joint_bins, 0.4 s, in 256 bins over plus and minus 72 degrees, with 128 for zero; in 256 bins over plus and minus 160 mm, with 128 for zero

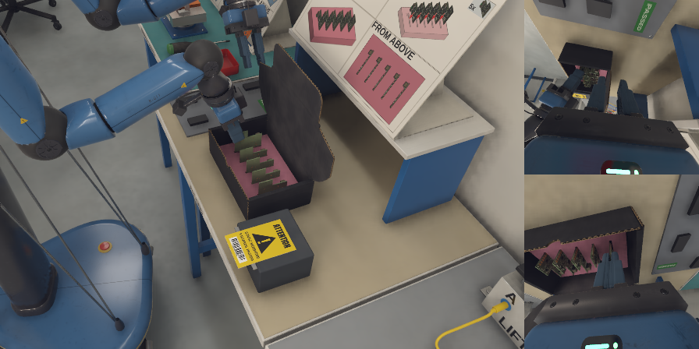R joints -19 7 102 -2 -91 5, 520 -67 81, 29 8 -95, -25 97 0, 3. L joints 0 20 95 34 -102 -63, 580 89 171, 16 -55 -82, 96 26 1, 24. Torso joints 776. Base. Camera 424 -867 794, 14 68 -72, 99 -15 4

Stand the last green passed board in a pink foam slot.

128 128 125 127 130 128 0 128 128 128 128 128 128 65 128 128 128 128
